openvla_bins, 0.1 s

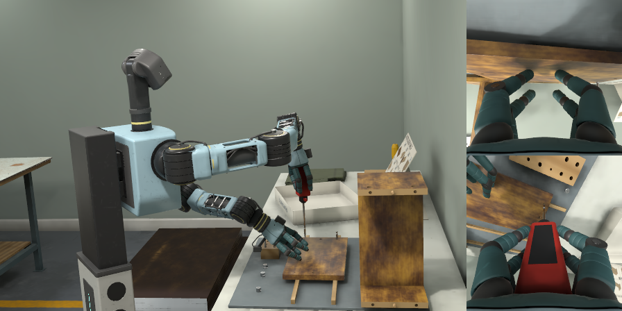R 235 105 2203, 24 95 21, -15 -18 97, 35, tips 19 -27 129, 19 24 129, -19 25 130, -19 -25 130. L 212 296 2055, 82 57 5, 8 -20 98, 31, tips 19 23 131, 19 -23 131, -19 -22 131, -19 22 131. Base. Camera 770, -6 -98 -20

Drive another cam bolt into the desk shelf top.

128 128 128 128 128 128 45 128 128 128 128 128 128 128 128 128 128 128 128 128 128 128 128 128 128 73 128 128 128 128 128 128 128 128 128 128 128 128 128 128 128
